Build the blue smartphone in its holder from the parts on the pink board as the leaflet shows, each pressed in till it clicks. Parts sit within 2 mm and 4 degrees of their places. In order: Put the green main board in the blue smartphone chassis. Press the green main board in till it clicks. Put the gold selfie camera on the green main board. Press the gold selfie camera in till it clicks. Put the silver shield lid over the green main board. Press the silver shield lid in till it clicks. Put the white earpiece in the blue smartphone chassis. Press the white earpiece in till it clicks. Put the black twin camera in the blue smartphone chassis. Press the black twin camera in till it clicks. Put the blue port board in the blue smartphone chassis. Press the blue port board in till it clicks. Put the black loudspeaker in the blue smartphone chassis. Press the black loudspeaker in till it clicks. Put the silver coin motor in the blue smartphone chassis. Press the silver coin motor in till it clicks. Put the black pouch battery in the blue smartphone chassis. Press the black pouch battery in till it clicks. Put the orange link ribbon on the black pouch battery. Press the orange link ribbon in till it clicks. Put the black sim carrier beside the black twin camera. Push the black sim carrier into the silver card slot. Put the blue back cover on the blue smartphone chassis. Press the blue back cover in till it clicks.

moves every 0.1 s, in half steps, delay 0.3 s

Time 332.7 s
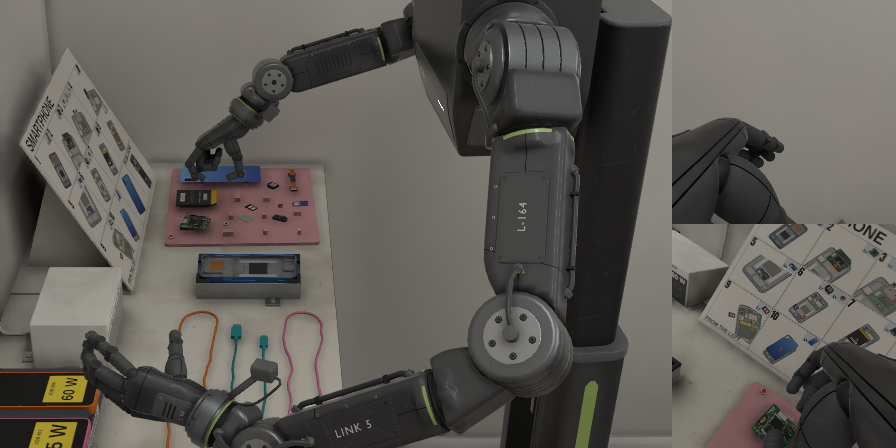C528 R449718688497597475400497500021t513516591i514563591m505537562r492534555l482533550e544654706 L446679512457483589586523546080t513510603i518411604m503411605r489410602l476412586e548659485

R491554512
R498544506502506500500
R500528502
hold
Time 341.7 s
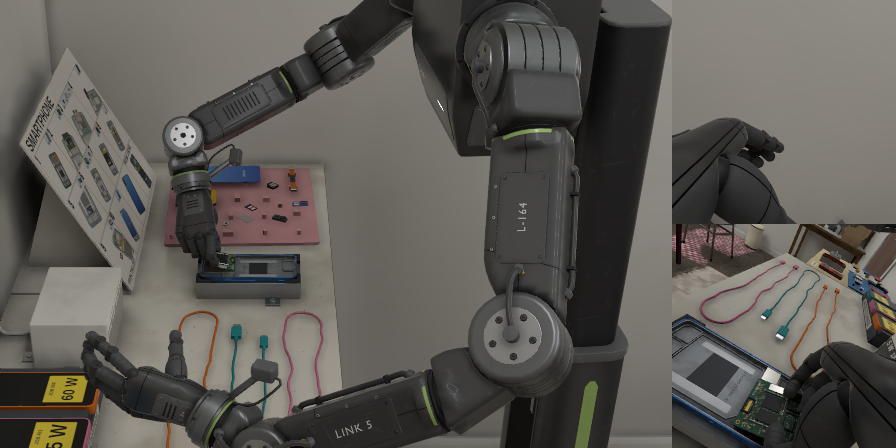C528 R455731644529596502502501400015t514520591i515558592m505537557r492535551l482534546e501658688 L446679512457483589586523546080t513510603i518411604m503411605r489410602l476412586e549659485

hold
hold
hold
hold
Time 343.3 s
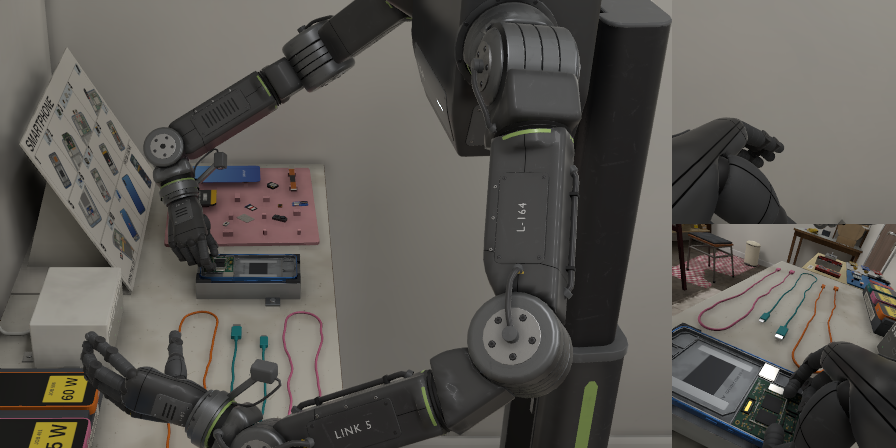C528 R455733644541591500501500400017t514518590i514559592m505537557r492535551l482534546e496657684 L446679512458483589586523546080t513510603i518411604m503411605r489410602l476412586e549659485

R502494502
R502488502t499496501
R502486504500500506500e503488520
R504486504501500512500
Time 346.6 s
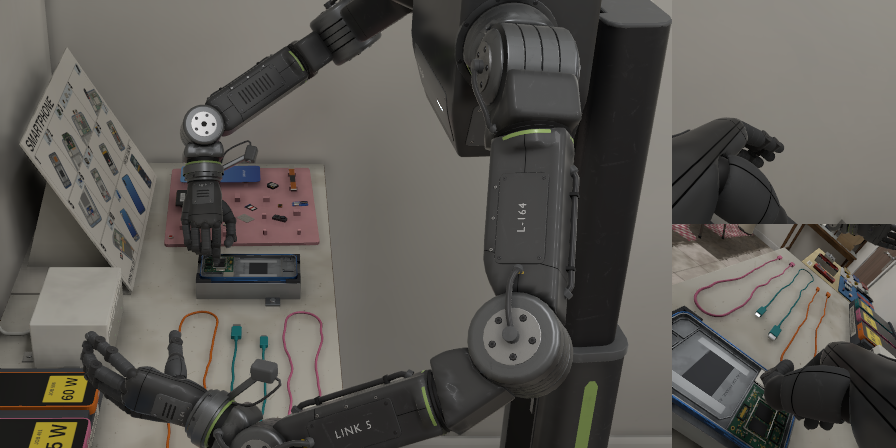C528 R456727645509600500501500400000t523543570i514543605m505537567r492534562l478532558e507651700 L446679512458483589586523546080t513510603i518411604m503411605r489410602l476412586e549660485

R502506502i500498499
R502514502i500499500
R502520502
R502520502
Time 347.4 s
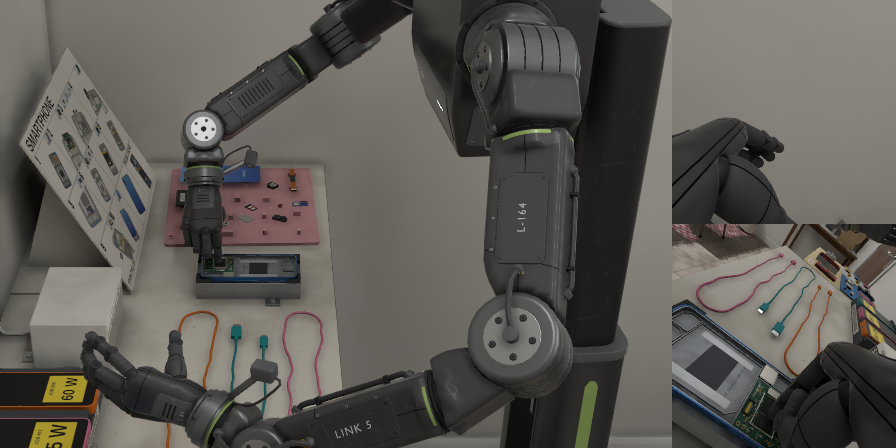C528 R455730645509600500501500400000t518537568i515539604m505537563r492534556l481533550e507652698 L446679512458483589586523546080t513510603i518411604m503411605r489410602l476412586e549659485

hold
R502518508i499504501
R502508508i499507502
R502494508i498508503
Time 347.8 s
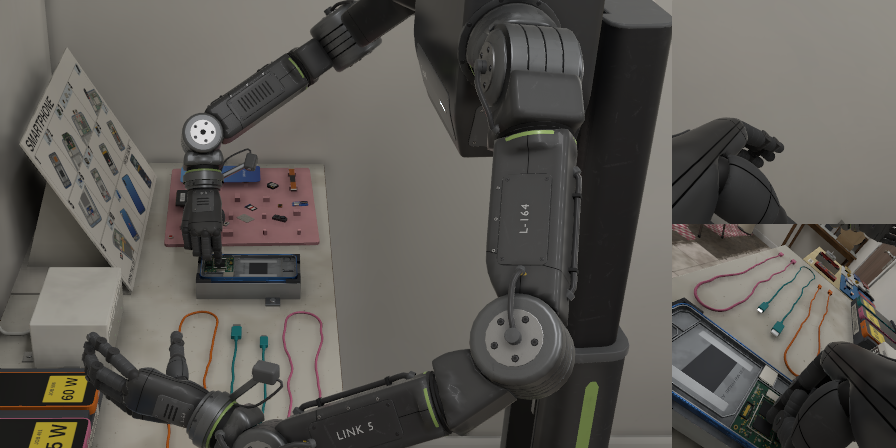C528 R455730644509600500501499400000t518537568i515536603m505537563r492534556l481533550e506653697 L446679511458482589586523546080t513510603i518411604m503411605r489410602l476412586e548660485

R502484508i498509503
R502478504
R502480500i499503501
R504486500i500497499
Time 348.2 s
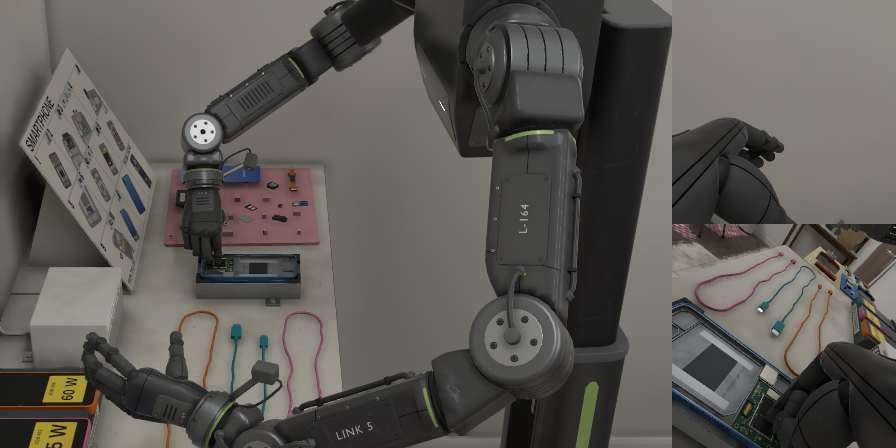C528 R455730645509600500501500400000t518537568i515539604m505537563r492534556l481533550e506652698 L446679512458483589586522546080t513510603i518411604m503411605r489410602l476412586e548660485

Ri501496499
hold
hold
hold
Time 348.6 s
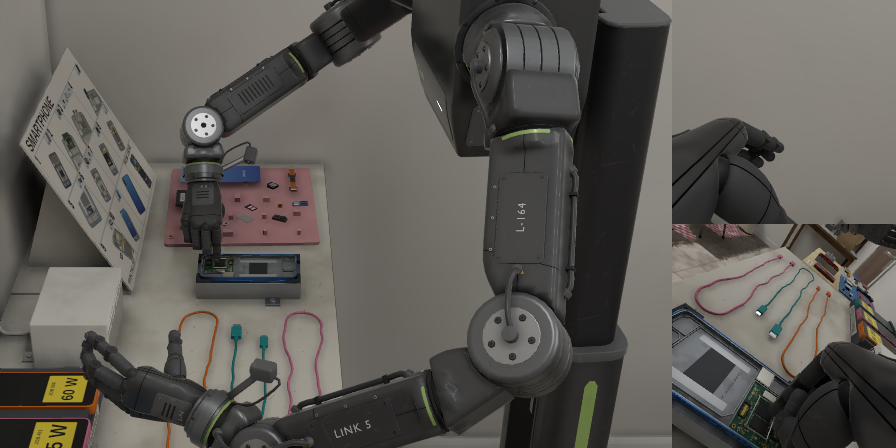C528 R456727645508600500501500400000t518537568i514542605m505537563r492534556l481533550e507651700 L446679512458483589586523546080t513510603i518411604m503411605r489410602l476412586e549660485

hold
Rt500500502i499502501
Rt499498515i498514503
Rt497484532i497531503
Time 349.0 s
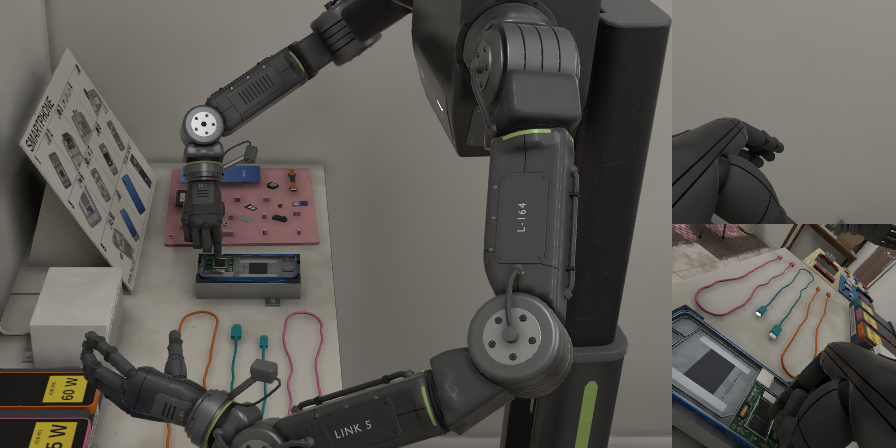C528 R455727645509600500501500400000t518537568i515541605m505537563r492534556l481533550e507651700 L445679512458483589586523546080t513510603i518411604m503411605r489410602l476412586e549660485

Rt496464533i499541499l501500500
Rt496456519i500534496
Rt498470505
Rt499484498
hold
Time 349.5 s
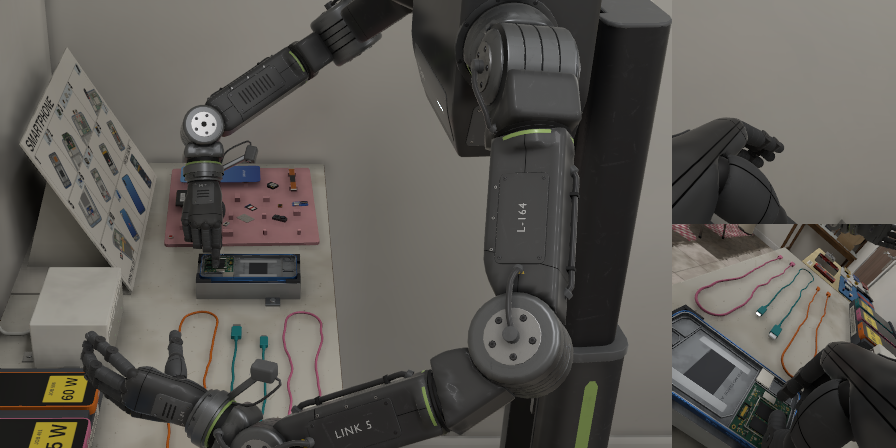C528 R455727645509600500501500400040t513505605i512580607m505537563r492534556l482533550e507651700 L446679512458483589586523546080t513510603i518411604m503411605r489410602l476412586e549660485

Rt500497499
R504494506t500507500i500494501
R507488516500500498500t500511496i500489497
R512484535t500514490i500489494
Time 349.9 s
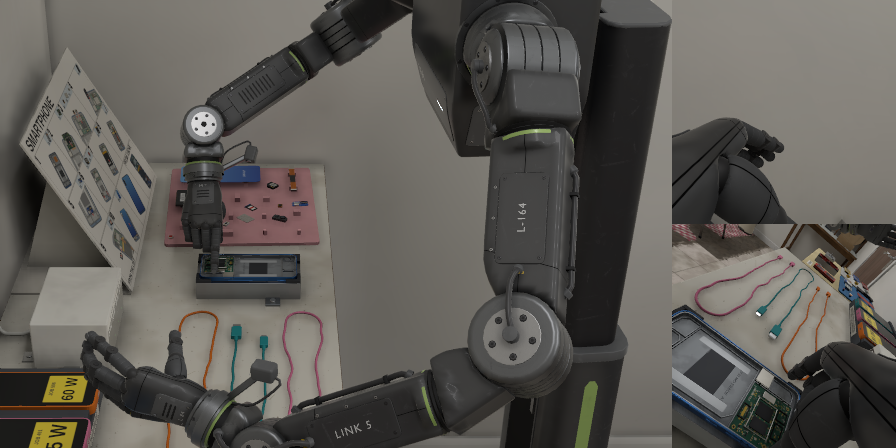C528 R455727645509600500501500400060t512490603i513589604m505537563r492534556l482533550e507651700 L446679512458483589586523546080t513510603i518411604m503411605r489410602l476412586e549660485

R519488557500502496500t500513487i500489487
R528492583498502494500t501512491i501489490
R537498604498502492500t501511495i501489494
R542498622498502490500t501510498i501490498e530460537
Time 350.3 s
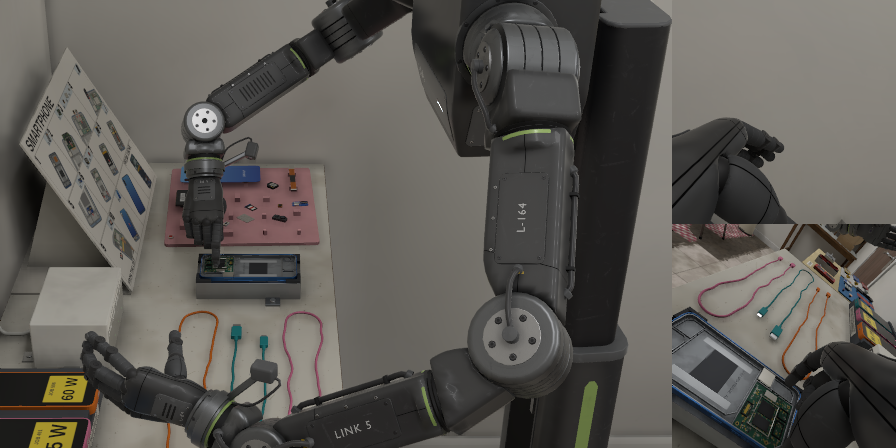C528 R457725649509600500501500400036t513506595i513574598m505537563r492534556l482533550e509649702 L445679512458483589586523546080t513510603i518411604m503411605r489410602l476412586e549660485

R544500634498504490500t501511499i501489499
R547498642498504490500t500503500i500499499r500500499
R547498646498504490500t500498500i500500499m500500498r500500498l500500499
R547498644498504490500i501496500m500500499r499500500l501500500
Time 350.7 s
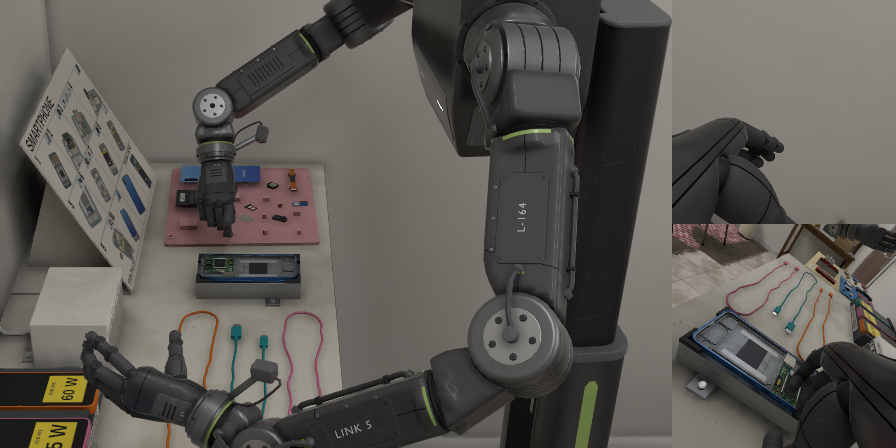C528 R462725665514599499499499400018t514518590i514561591m505537563r492534556l482533550e514643708 L446679512458483589586523546080t513510603i518411604m503411605r489410602l476412586e549659485

R545498638498502490500t500501500i500496501m500500501
R542502624498502490500t500504500i500496501m500500501r500500501l500500501
R537506610500502492500
R532518589500502492500t500504500
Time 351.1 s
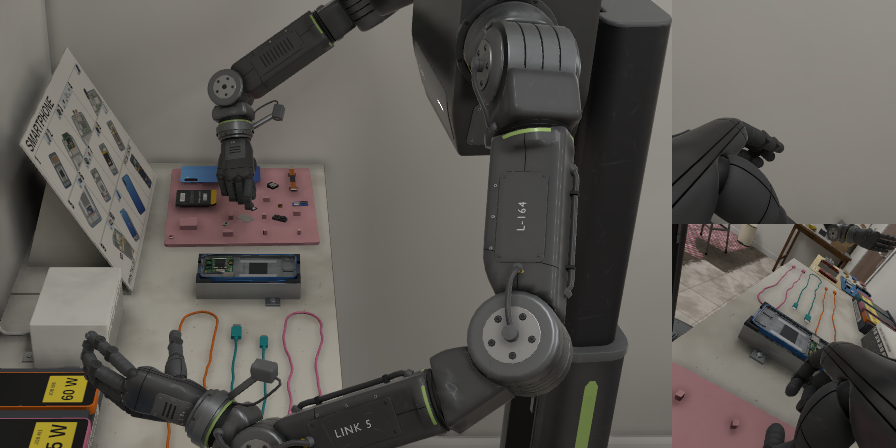C528 R469725688519598496497497400015t514518590i515557591m505537562r491534555l482533550e518639712 L446679512458483589586523546080t513510603i518411604m503411605r489410602l476412586e548659485

R523532565t500501500
R516540539t500500499i500497499m500500499r500500499l501500499e469538469
R509542520502500498500t501500500i500499500m499500500r500500499l501500500e467532470
R504532506i500498499m499500500e471520477
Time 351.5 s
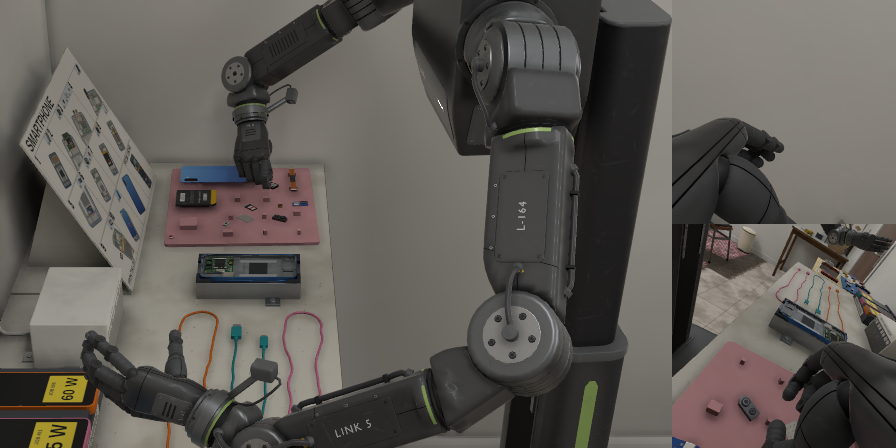C528 R475727707523597494495495400009t514524591i514555592m505537562r492534556l482533550e517642710 L446679512458483589586523546080t513510603i518411604m503411605r489410602l476412586e548659485

Rt500502499i500498499m500500498r500500498l500500499
R502508498t500501500i500501500m501500500r500500501l499500500
Rr500500501l500500501
R502500500l500500501
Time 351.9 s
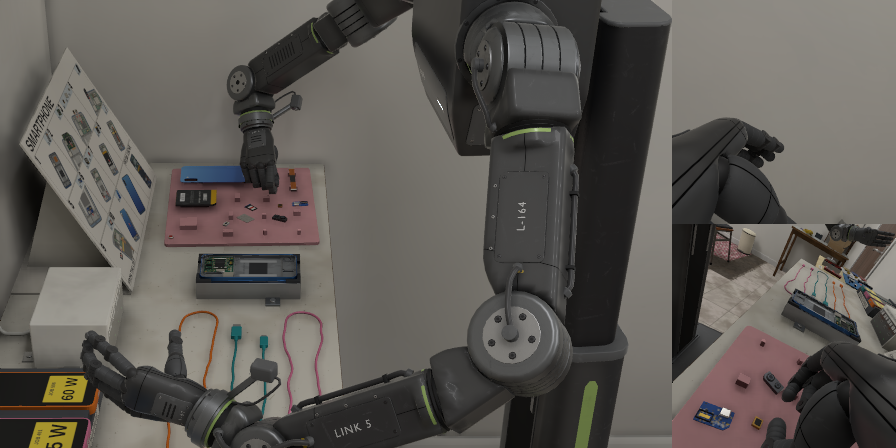C528 R476733710524597494495496400008t515524590i515553591m505536561r492534555l482533550e512646706 L445679512457483589586522546080t513510603i518411604m503411605r489410602l476412586e548659485

hold
hold
R510506498
R518514497498500500500
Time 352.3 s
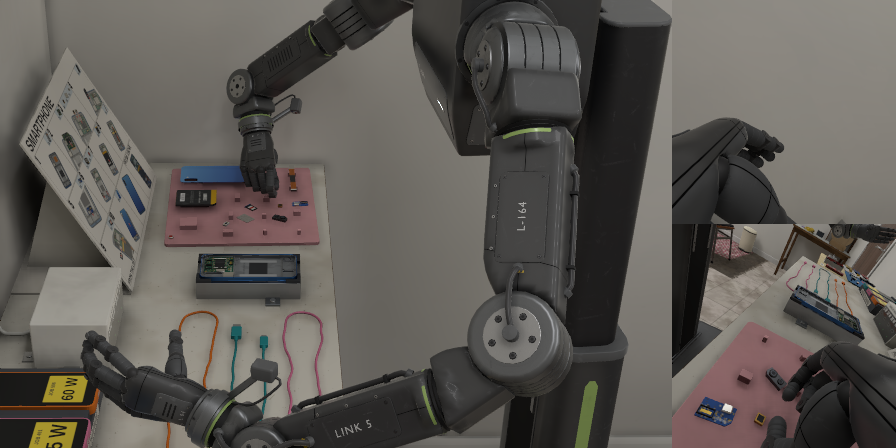C528 R476734710524597495495496400008t515525590i515554591m506536562r492534556l482533550e512646706 L446679512458483589586523546080t513510603i518411604m503411605r489410602l476412586e548659485

R520524497
R516530497
R510530496e479522475
R504524498e475516475
R502514500e479508483
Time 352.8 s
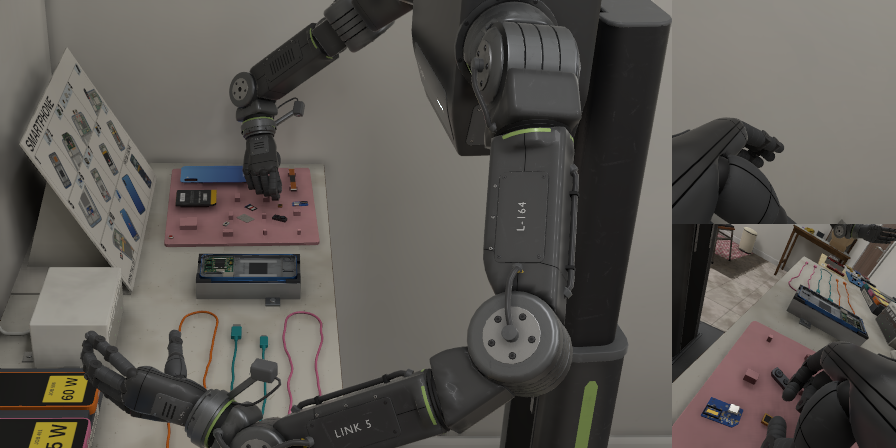C528 R479737709524597494495495400008t515525590i515554591m506536562r492534556l482533550e512648704 L446679512458483589586523546080t513510603i518411604m503411605r489410602l476412586e548659485

hold
hold
R502500500
hold
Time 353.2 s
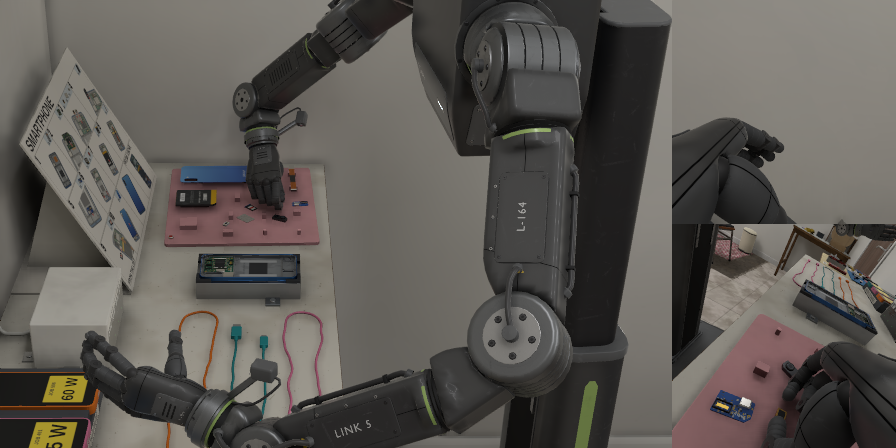C528 R479740709524597494495495400008t515525590i515554591m506536562r492534556l482533550e508650701 L445679512457483589586522546080t513510603i518411604m503411605r489410602l476412586e548659485

hold
hold
hold
R502500500500500502500
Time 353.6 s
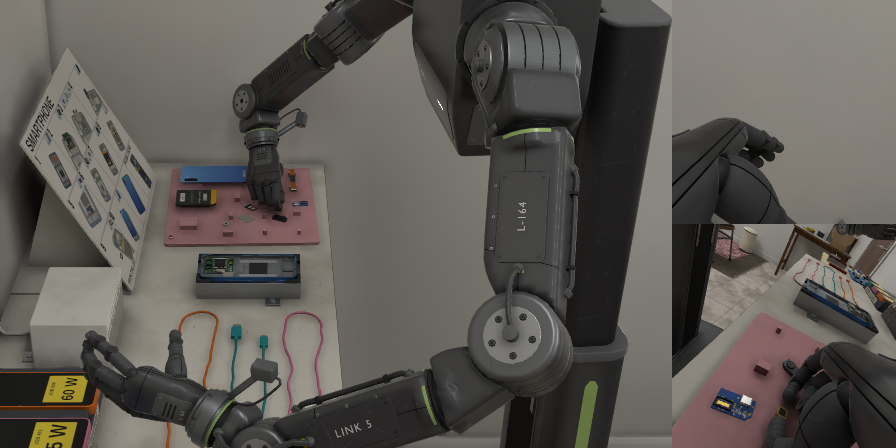C528 R479740709524597494495495400008t515525590i515554591m506536562r492534556l482533550e508651700 L446679512458483589586523546080t513510603i518411604m503411605r489410602l476412586e548659485

hold
Rt499500500
Rt499505500i500495500
hold
Rt500504500i501495500
R502500498i500495500
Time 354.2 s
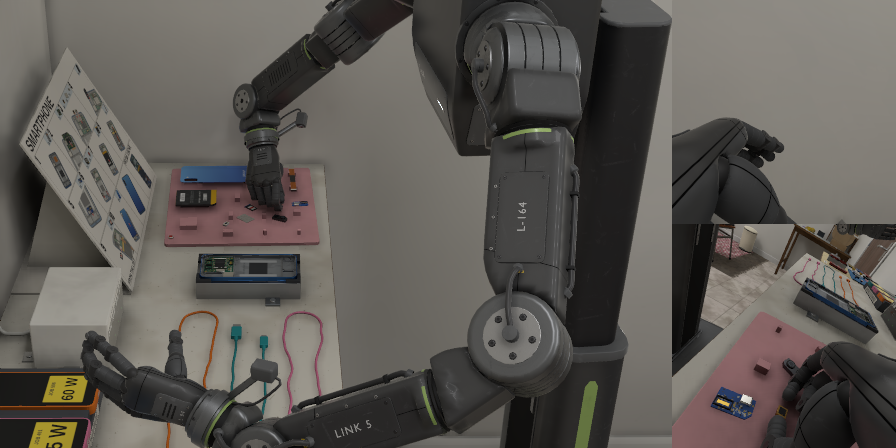C528 R479740709524597494495495400007t515525590i515554591m506536562r492534556l482533550e508650701 L446679512458483589586523546080t513510603i518411604m503411605r489410602l476412586e548659485

Ri500495500
Rt500502500i501495500
Rt500499500i500499500
Rt500501499i500498498m500500499r500500499l500500499
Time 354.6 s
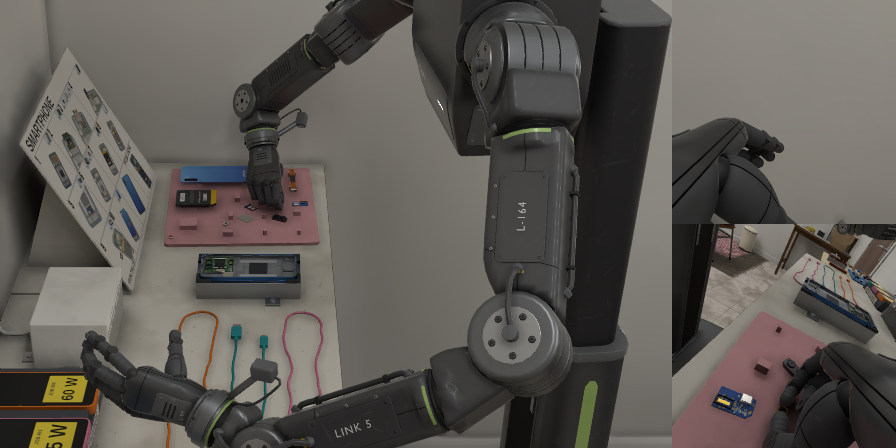C528 R479740709524597494495495400000t515529590i515547592m506536562r492534556l482533550e508651701 L445679512458483589586523546080t513510603i518411604m503411605r489410602l476412586e548659485

Rm500500498r500500498l501500498
Rt500503499i500497499m500500497r500500497
Rl501500498
Rm500500498r500500498
Rr500501498l500501499
hold
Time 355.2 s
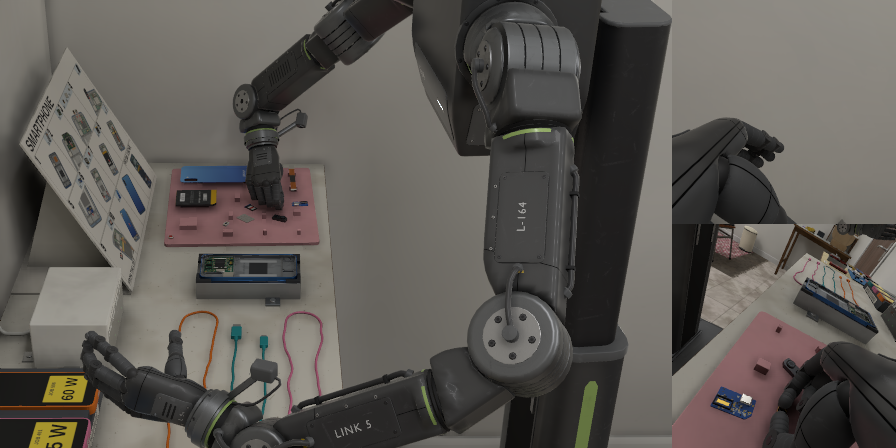C528 R479740709524597494495495400000t515529590i516546592m506536559r492534553l483533548e508651701 L446679512458483589586523546080t513510603i518411604m503411605r489410602l476412586e548659485

hold
R502488500
R502476498
R500456492
R495440480
R486434455500498500500
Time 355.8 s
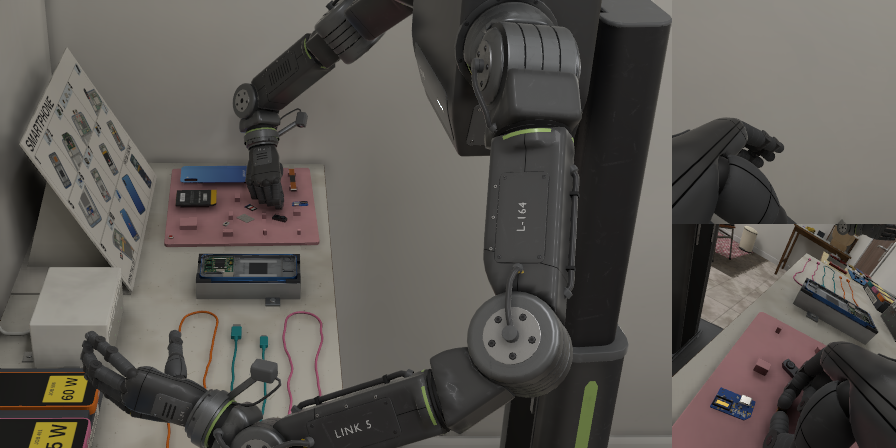C528 R479739709524597494495495400000t514529590i516546592m506536558r492535551l482534547e510649703 L445679512458483589586522546080t513510603i518411604m503411605r489410602l476412586e548659485

R474436425
R463450396498496500500
R454464378498496500500
R450480366498496500500
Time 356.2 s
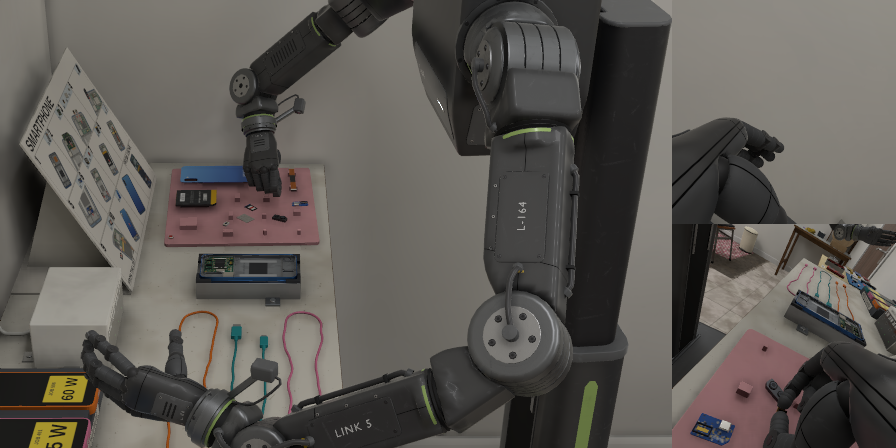C528 R477730704524597495496496400000t514529590i516546592m506536558r492535551l482534547e515639711 L446679512458483589586523546080t513510603i518411604m503411605r489410602l476412586e548659485

R447490362498496500500e465518478
R449496360498496500500
R447496362500496500500
R450498364500496500500
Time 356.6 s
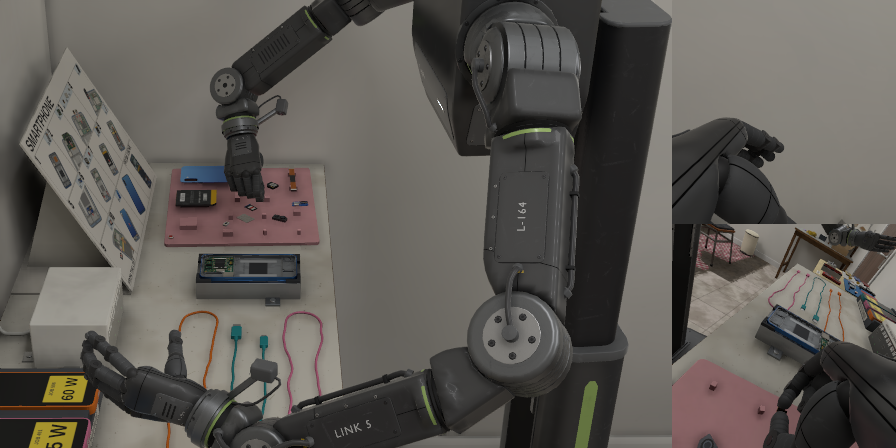C528 R468726681524597496499496400000t514529590i516546592m506536558r492535551l482534547e513638710 L445679512458483589586523546080t513510603i518411604m503411605r489410602l476412586e548659485

R450498366500496500500
R454498374500496502500
R457500386500496502500
R466506406e456526448
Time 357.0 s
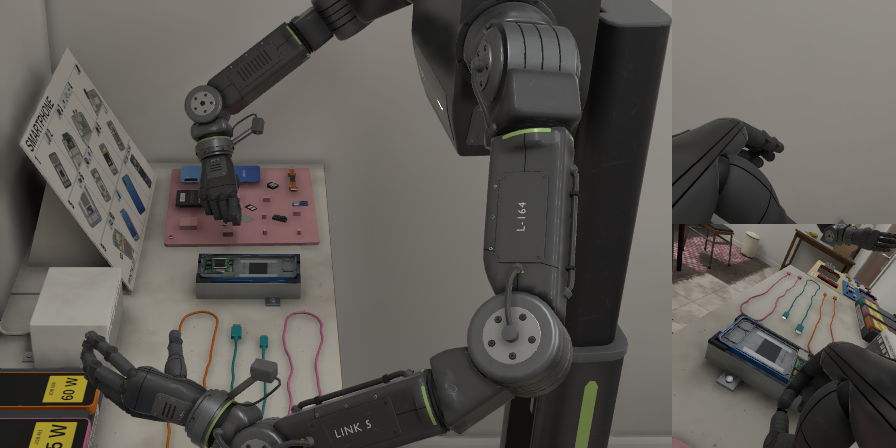C528 R460726659525597496501496400000t514529590i516546592m506536558r492535551l482534547e505643704 L445679512458483589586523546080t513510603i518411604m503411605r489410602l476412586e549659485

R472514425e460524450
R484524453e472522459
R493530476500498500500
R498524492
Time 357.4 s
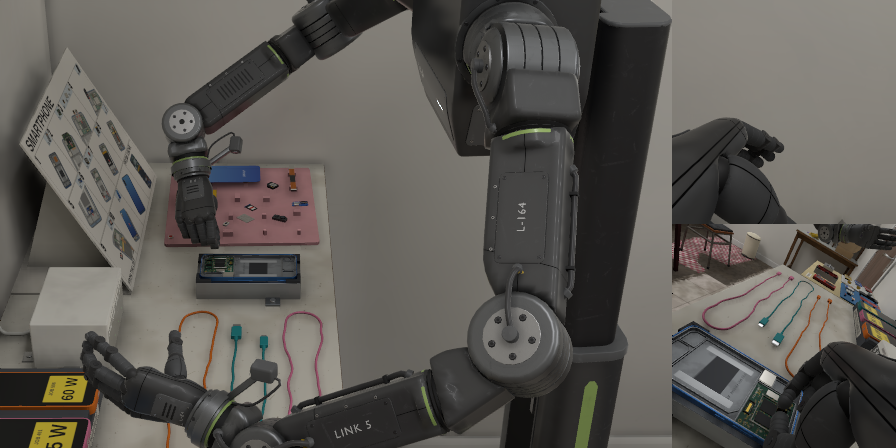C528 R454726645525597497503496400000t514529590i516546592m506536558r492535551l482534547e498648695 L445679512457483589586522546080t513510603i518411604m503411605r489410602l476412586e549659485

hold
hold
hold
hold
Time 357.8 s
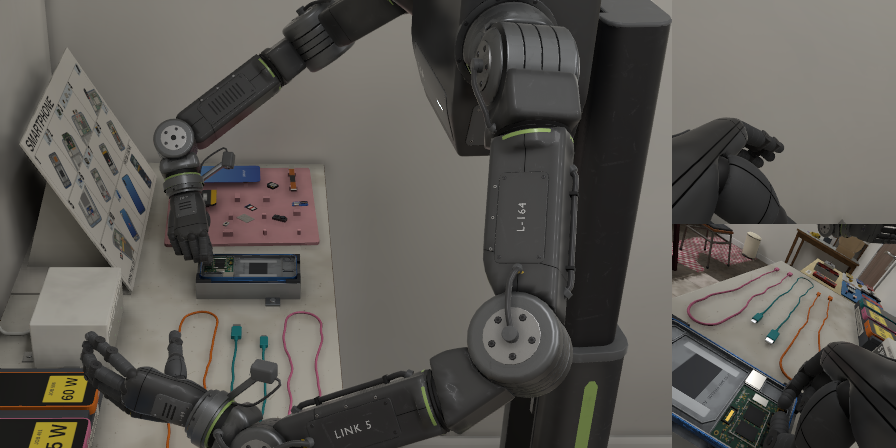C528 R453731641525597497504496400000t514529590i516546592m506536558r492535551l482534547e496651691 L446679512458483589586522546080t513510603i518411604m503411605r489410602l476412586e549659485

R502504502498502502500
R502510502
R502510502
hold
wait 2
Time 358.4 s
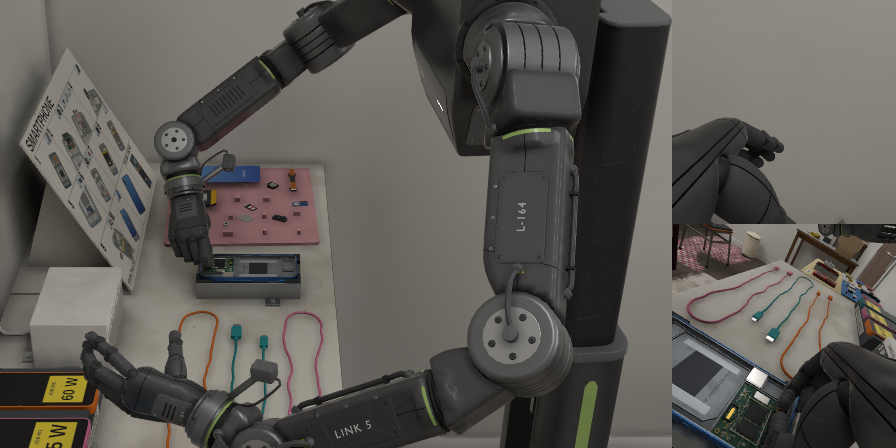C528 R453732642524597496503495400000t514529590i516546592m506536558r492535551l482534547e496652691 L446679512458483589586523546080t513510603i518411604m503411605r489410602l476412586e549659485

R500502500
R500504500502498500500
hold
Rt501502500i500498499l500500499
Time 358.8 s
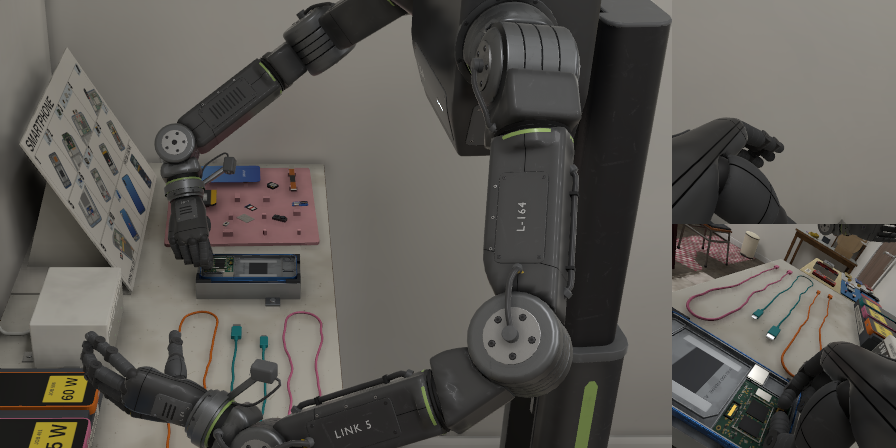C528 R453732642524597496503495400000t514529590i516546592m506536558r492535551l482534547e496652690 L446679512458483589586523546080t513510603i518411604m503411605r489410602l476412586e549659485

R502500500500500500500t500501500i500499500l500500499
Rt500499500i500501500l500500501
Rt500498500i500502500l500500501
Rt500497500i500503500
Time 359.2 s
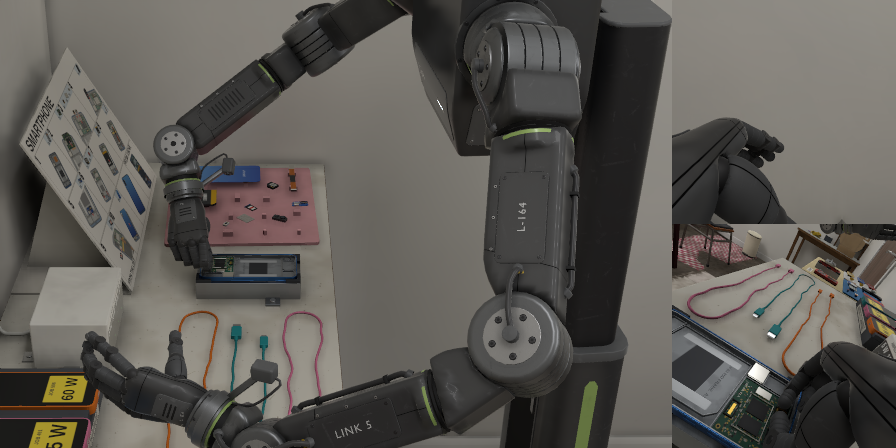C528 R453733641524597497504496400000t515529590i516546592m506536558r492535551l482534546e496652690 L446679512458483589586523546080t513510603i518411604m503411605r489410602l476412586e549659485

Rt500497500i500503500
Rt499496500i499503500
hold
R502498502t500498500
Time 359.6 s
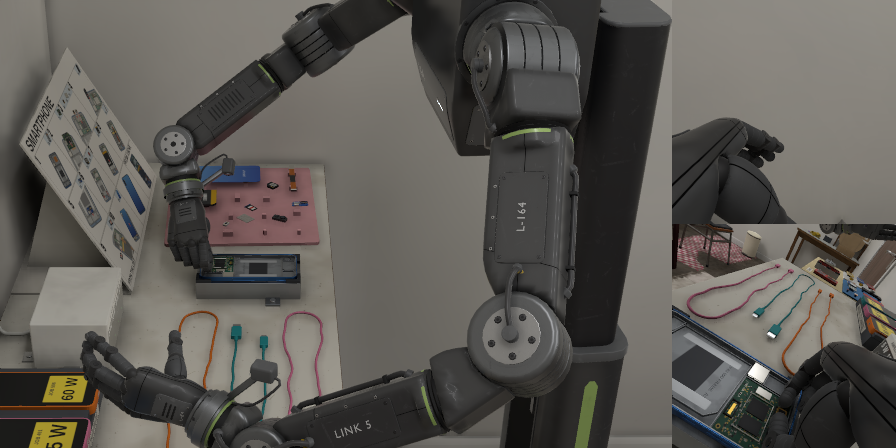C528 R453733641524597497503496400003t515526590i516548592m506536558r492535551l482534547e496652690 L445679512458483589586523546080t513510603i518411604m503411605r489410602l476412586e549659485

R502492502i500501500r500500501
R500486502t501502500i500502499m500500502r500500502l500500501
R500482502502500506500t500503500m500500503r500499502l500499502
R500482502503500512500i500501500m499500503r500499502
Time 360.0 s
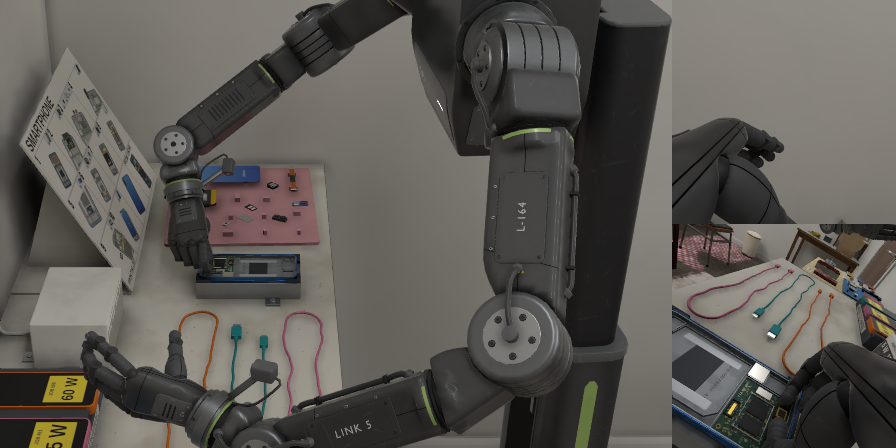C528 R453733641524597497503496400007t514524590i515551592m506536558r492535551l482534547e496652690 L446679512458483589586523546080t513510603i518411604m503411605r489410602l476412586e549659485

R500480504505500518500m499500502r500500502
R500480502503500520500r500500502l501500501
R498482504505500520500m500500501
R500484504503500518500
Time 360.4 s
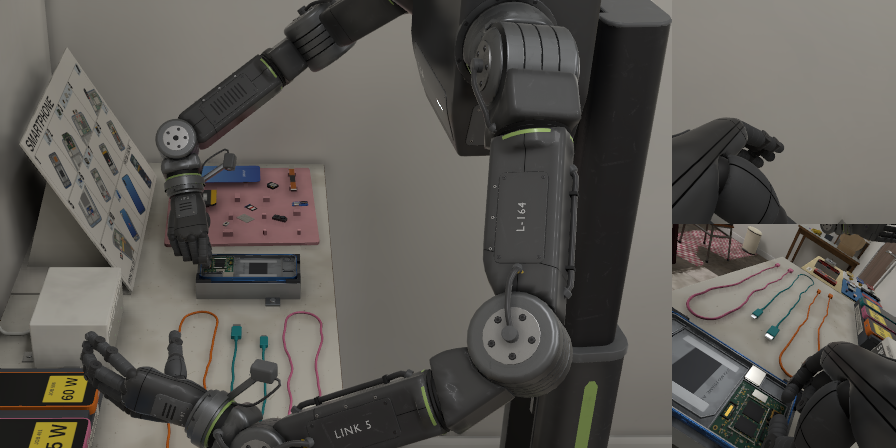C528 R452730642518598499504498400005t514526590i515552592m505536561r492534554l482533549e497650693 L446679512458483589586523546080t513510603i518411604m503411605r489410602l476412586e549659485

R500488502
hold
hold
hold
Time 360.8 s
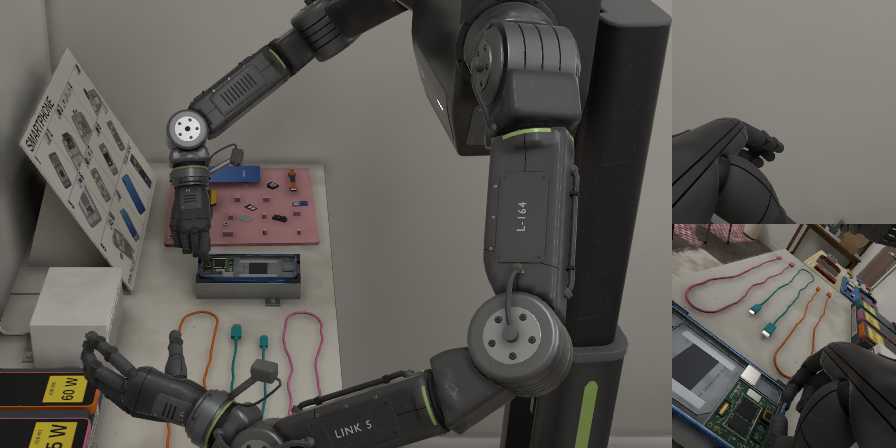C528 R451728642509600501504500400005t514527590i515552592m505536562r492534555l483533550e499647697 L446679512458483589586523546080t513510603i518411604m503411605r489410602l476412586e549659485

hold
Rt510505502i499506502m500500505r500500501
Rt529518500i499530508m499509526r499500514l500499503
Rt538532491i502551501m498545543r496522541l497506524
Rt529542478i507553489m498581524r492566538l489533537
Rt507544471i507534485m500581494r494582512l481564520
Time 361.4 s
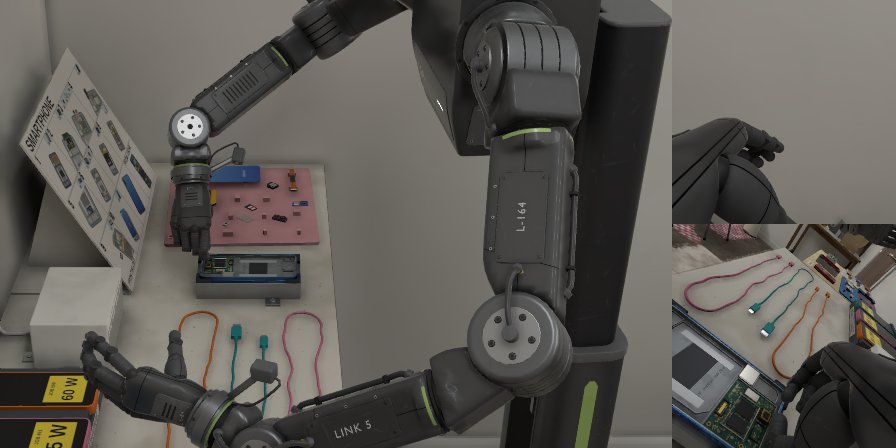C528 R451727642509600500504500400005t527532593i514563597m505536572r492533559l483532551e499647697 L446679512458483589586523546080t513510603i518411604m503411605r489410602l476412586e549659485

Rt493531479i506514490r497563486l486559499
Rt492515487i503505495m501509493r501520490l494530490
Rt494502500i498494506m500493505r501503497l499510493
Rt497489508i493467520m499464516r501481510l500497502
